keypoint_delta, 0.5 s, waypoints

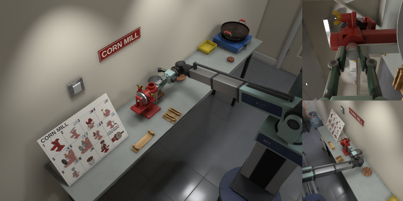R 38 1110 1148, -67 0 -74, 0 100 0, 26. Base. Camera 1275, 0 74 68, 100 0 0

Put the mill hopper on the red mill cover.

R505500506500483500500516500 B500500500
